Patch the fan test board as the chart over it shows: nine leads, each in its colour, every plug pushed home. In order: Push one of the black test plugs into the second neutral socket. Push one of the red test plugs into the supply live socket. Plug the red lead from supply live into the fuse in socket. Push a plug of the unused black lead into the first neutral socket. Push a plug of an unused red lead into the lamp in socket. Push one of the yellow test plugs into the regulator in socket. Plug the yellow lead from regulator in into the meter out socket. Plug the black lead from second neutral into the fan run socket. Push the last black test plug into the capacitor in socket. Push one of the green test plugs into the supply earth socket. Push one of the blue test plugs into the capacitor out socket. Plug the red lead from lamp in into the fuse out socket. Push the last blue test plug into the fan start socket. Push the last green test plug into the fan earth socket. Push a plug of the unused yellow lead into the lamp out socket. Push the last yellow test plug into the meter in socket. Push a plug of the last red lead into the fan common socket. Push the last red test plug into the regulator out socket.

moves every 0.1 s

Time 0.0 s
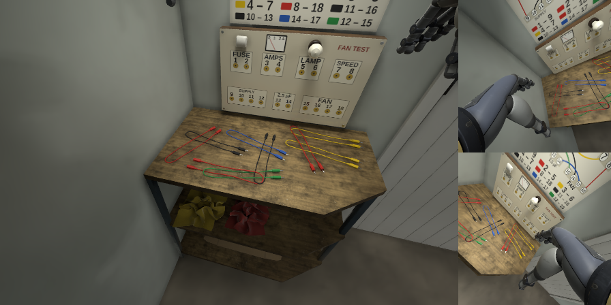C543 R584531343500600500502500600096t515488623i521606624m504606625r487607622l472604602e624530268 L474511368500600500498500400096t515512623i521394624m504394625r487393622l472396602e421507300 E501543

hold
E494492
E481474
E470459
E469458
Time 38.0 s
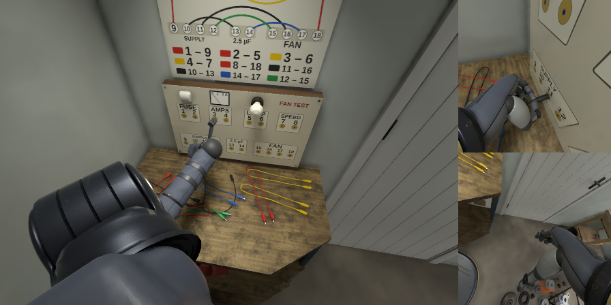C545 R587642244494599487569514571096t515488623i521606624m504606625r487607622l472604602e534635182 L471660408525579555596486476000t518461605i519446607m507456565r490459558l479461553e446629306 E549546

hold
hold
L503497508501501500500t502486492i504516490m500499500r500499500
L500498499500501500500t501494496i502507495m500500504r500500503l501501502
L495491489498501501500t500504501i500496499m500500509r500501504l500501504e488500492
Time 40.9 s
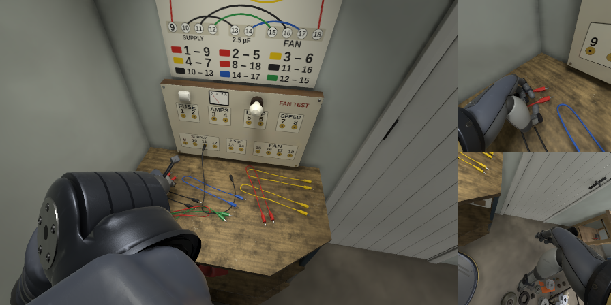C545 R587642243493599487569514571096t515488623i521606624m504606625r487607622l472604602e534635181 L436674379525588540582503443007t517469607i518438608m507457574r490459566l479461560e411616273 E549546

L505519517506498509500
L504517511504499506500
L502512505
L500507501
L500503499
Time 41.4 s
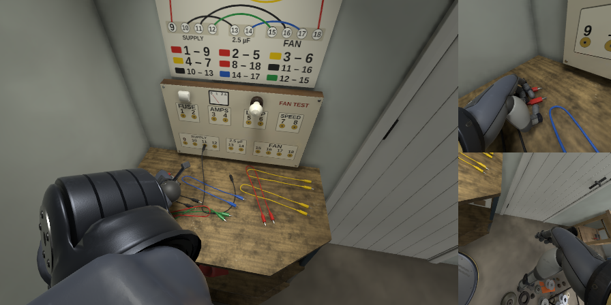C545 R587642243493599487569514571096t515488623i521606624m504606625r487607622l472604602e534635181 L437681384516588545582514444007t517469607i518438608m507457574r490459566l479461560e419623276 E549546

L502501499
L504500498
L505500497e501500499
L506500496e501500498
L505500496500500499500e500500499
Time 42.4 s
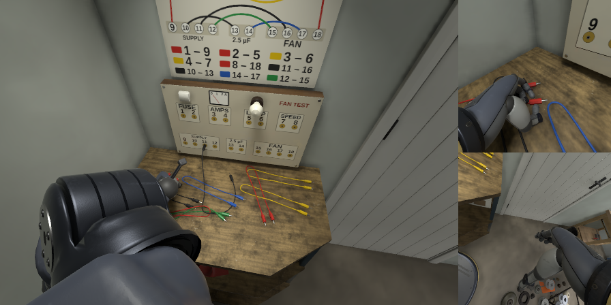C545 R587642243493599487569514571096t515488623i521606624m504606625r487607622l472604602e534635180 L439683383526588539583500444007t518469607i518438608m507457574r490459566l479461560e417621278 E549546

L501501499
hold
hold
L500500500500507500500t500496500i501504500
L500500500500514500500t500495500i501505500
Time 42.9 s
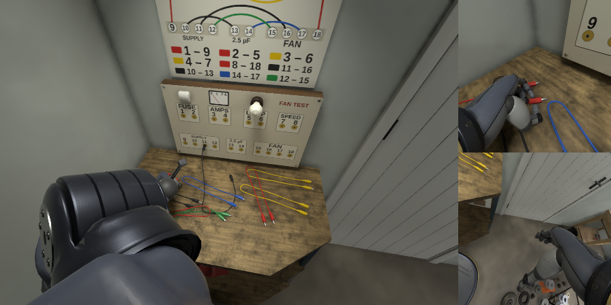C545 R587642243493599487569514571096t515488623i521606624m504606625r487607622l472604602e534635181 L439683382527588538581500441006t518468606i518438608m507457574r490460566l479461560e415620278 E549546

L500500501500511500500
L499501501t499500500i500501500
Lt500499498i500503498m500500499r500500499l500500499
Lt500495497i501507496m500500497r500500497l500500497
Lt501492496i502509495l501500497
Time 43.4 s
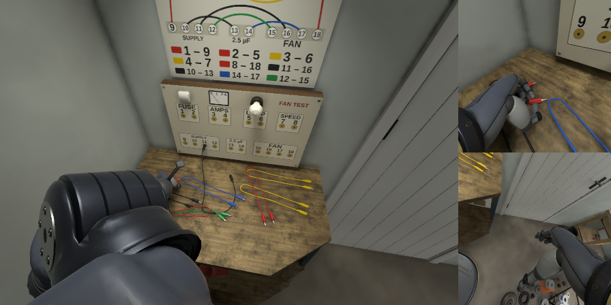C545 R587642243493599487569514571096t515488623i521606624m504606625r487607622l472604602e533635181 L439683382531589535575500434002t518466606i518442607m507457573r490460565l479461559e411617279 E549546

L500498501m500500497r500500497
L501485503500497499500m500500497r500500497l501499498e496496503
L503471507499493498500m500500497l500500498e496496507
L507465515498487497500i500507497m500500497r500500497l500500498e506504515
L510467522498482496500m500500497r500500497l500500498e517512524
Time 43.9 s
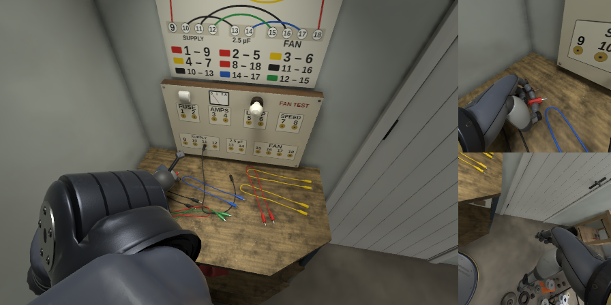C545 R587642243493599487569514571096t515488623i521606624m504606625r487607622l472604602e534635181 L441674386530588537581497442001t518465606i519443607m507456568r491460561l479461555e412617282 E549546

L511470527498479496500e524514531
L511475528498480496500m500500497r499499497l500499498e527512535
L511479529498480495500e531510539
L511482530498481495500
L509490528498486497500m500499498r500499499l500499499
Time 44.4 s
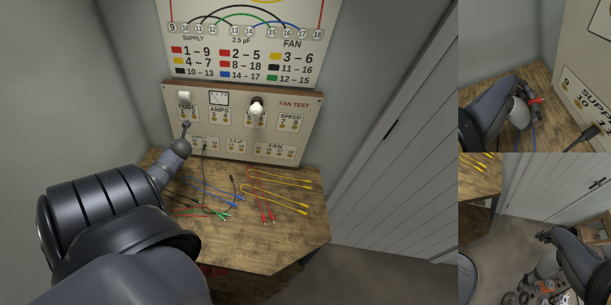C545 R587642243493599487569514571096t515488623i521606624m504606625r487607622l472604602e534635181 L446661401522587543596488475001t518465606i519443607m507456564r490459557l479460552e427623300 E549546

L507499523499492499500
L504502514
L502501506r500499499l500499499
hold
R500500499
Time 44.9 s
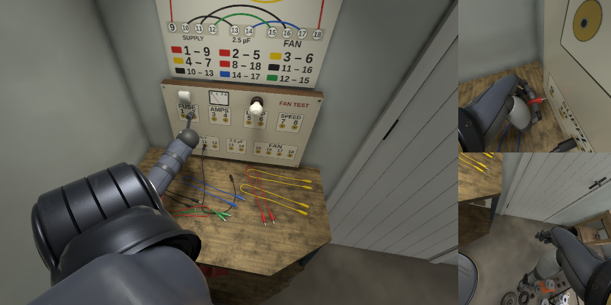C545 R587642243493599487569514571096t515488623i521606624m504606625r487607622l472604602e534635181 L448660408520588544597487482001t518465606i519443607m507455563r490458556l478458551e433623307 E549546

hold
hold
hold
L499500500
R500500500
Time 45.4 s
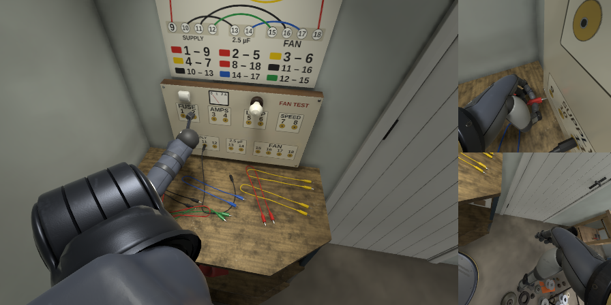C545 R587642243493599487569514571096t515488623i521606624m504606625r487607622l472604602e534635180 L448661408520587544597487482001t518465606i519443607m507455563r490458556l478458551e432623307 E549546

hold
hold
hold
hold
hold
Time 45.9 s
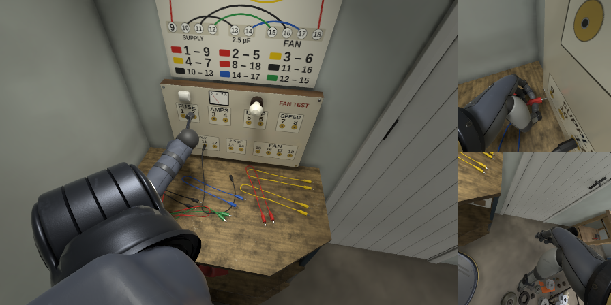C545 R587642243493599487569514571096t515488623i521606624m504606625r487607622l472604602e534635180 L448661408520587544597487482001t518465606i519443607m507455563r490458556l478458551e432623307 E549546

hold
hold
hold
L499499504500498500500
L497498507499496500500t500487493i502512493m500500501l501501501
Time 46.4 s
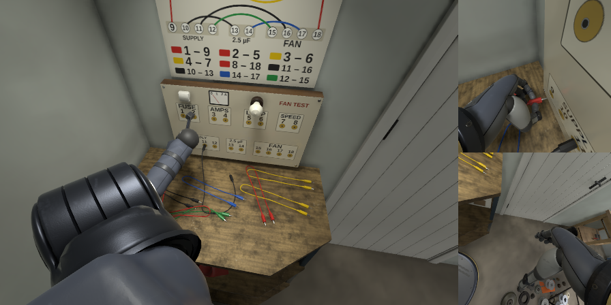C545 R587642243493599487569514571096t515488623i521606624m504606625r487607622l472604602e534635181 L448660408520587544598487483001t518465606i519443607m507455563r490458556l478458551e433623308 E549546

L498499507t501482490i503516490
L500499505t501482489i502516489
L501500504t503485492i498512493m500499499l500499499
L501499503t504490495i500509495m500499498r500499499
L501499502t503491496i500508496
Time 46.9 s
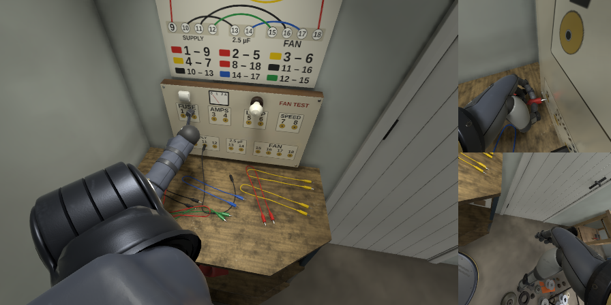C545 R587642243493599487569514571096t515488623i521606624m504606625r487607622l472604602e534635181 L447660411519588544598486486001t516465606i520444607m507455563r490457556l478458551e435622311 E549546

L501499502
L501498503501500500500t502490495
L501498504t503488494i502511494m500500501
L503499506503500499500t504486492i503513492
L503499509505500499500t504484491i503514491
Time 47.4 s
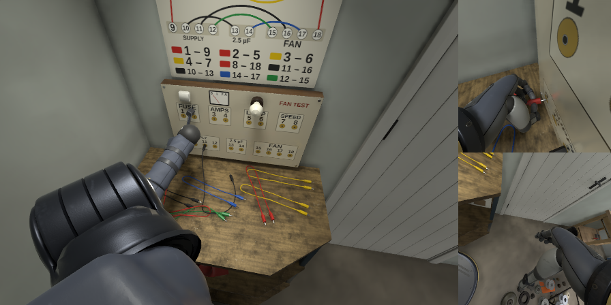C545 R587642243493599487569514571096t515488623i521606624m504606625r487607622l472604602e534635181 L448660412519588545598486486001t515465606i518443607m507454562r490457555l478458550e435622312 E549546

L503499512506499499500t505483491i503516490
L503498514506499499500t506482490i504517489
L504499514506499499500
L503500512505500499500t509483491i503517488
L502500507
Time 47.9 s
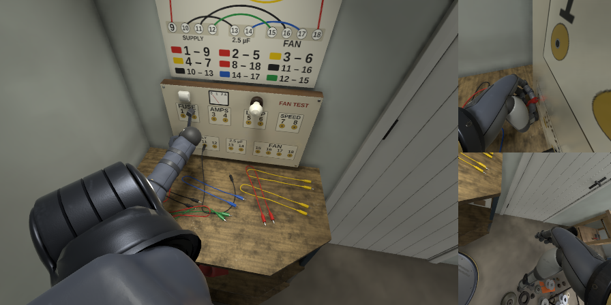C545 R587642243493599487569514571096t515488623i521606624m504606625r487607622l472604602e534635181 L449659417520582554598486486000t512463604i519443608m507454563r490457555l478458550e437623311 E549546

L499500503
L499499503
R500500501
hold
hold
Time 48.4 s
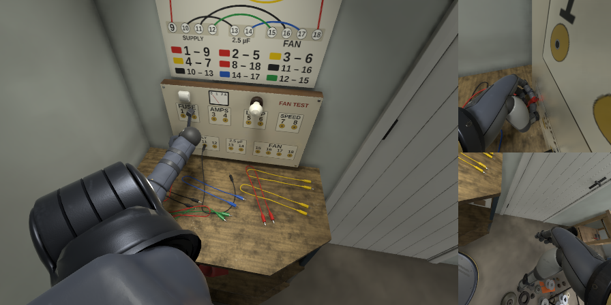C545 R587642243493599487569514571096t515488623i521606624m504606625r487607622l472604602e534635181 L449659418520581555598486485000t514464604i519444607m507454563r490457555l478458550e437623312 E549546

Lt508483492
Lt507485493i503516490
Lt503493497i501508496
L500500501t499500500i500501500
L499501496t499501500i500499500e495499498
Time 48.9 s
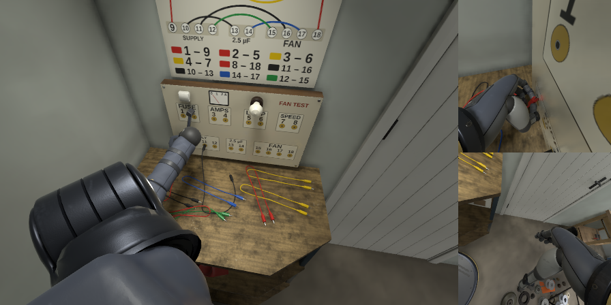C545 R587642243493599487569514571096t515488623i521606624m504606625r487607622l472604602e534635181 L449659417520581555598486485001t514464605i518443608m507454563r490457555l478458550e437623312 E549546

L498501490t500503500i500498499
L498502484t500503501i500498499
L498503480500499500500t500503500
L499503484t500501499
L499502492
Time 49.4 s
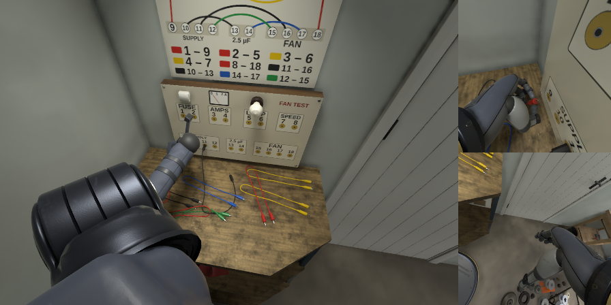C545 R587642243493599487569514571096t515488623i521606624m504606625r487607622l472604602e534635181 L448660410520581555598486486006t513468605i518440607m507454563r490457555l478458550e434624305 E549546

hold
L500501500t501499500i500498500m500501502r500501502l500501501
Lt502499501m500502506r500501504l500501503
Lt503500502m500502507r500502507l501502506
Lm500501507r500501505l501501504
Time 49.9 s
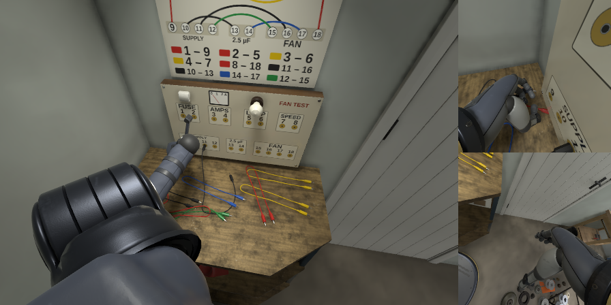C545 R587642243493599487569514571096t515488623i521606624m504606625r487607622l472604602e534635181 L448661409520581555598486486005t515468605i518438607m507456568r490458559l478459553e433624304 E549546

Lt502501501m500500506l501503504
L498495494499502501500t501504500i499496500r500500502l500502503
L495486484499504501500
L492489479499507503500t500503500r500500502
L490504480498512505500r500500502l501499501e474493481
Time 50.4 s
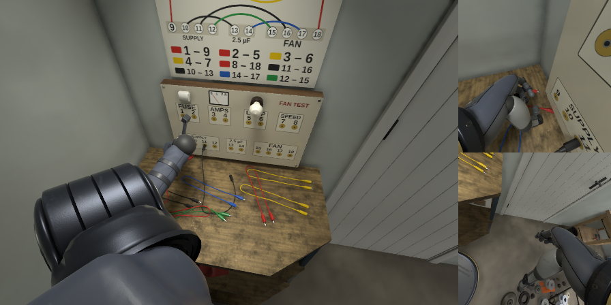C545 R587642243493599487569514571096t515488623i521606624m504606625r487607622l472604602e534635180 L446657404521582553597488481011t517472606i517434607m507457574r490459564l478462558e428624300 E549546

R500500499 L491516483497517507500
L491519485497518507500l500499501
L491523488497516507500r500501501l500500501
L493528492498513506500
L496526496499509504500
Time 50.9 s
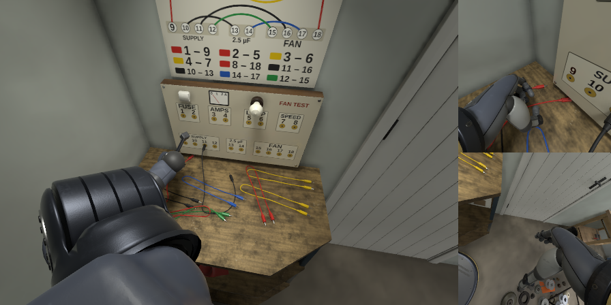C545 R587642243493599487569514571096t515488623i521606624m504606625r487607622l472604602e534635181 L441669396524588542589498454012t517472606i517434607m507456574r490460566l479461560e417620292 E549546

L498516499
R500500501 L499507500500501501500
hold
hold
hold
